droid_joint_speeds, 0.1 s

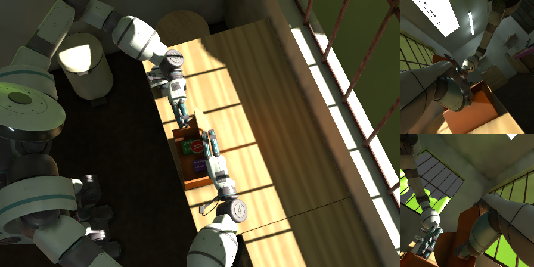R joints 93 58 -92 104 19 48 49, 625 -54 997, 7 91 -41, 0 41 91, 84, tips 25 7 154, 28 112 155, 6 111 154. L joints 84 62 -89 102 -6 49 61, 565 121 860, 0 -76 -65, 3 65 -76, 0, tips 20 -49 153, 30 -62 155, 6 -67 155. Torso joints 443. Base. Camera 461 -679 2644, 8 38 -92, 96 -28 -3

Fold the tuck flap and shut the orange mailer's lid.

[-0.09, 0.02, 0.09, 0.03, -0.15, 0.08, -0.38, 0.45, 0.002, 0.020, 0.000, 0.000, 0.000, 0.000, 0.000, -0.011, 0.000, 0.00, 0.00, 0.00, 0.00, 0.00, 0.00, 0.00, 1.00, 0.000, 0.000, 0.000, 0.000, 0.000, 0.000, 0.000, 0.000, 0.000, 0.000, 0.000, 0.000, 0.00]
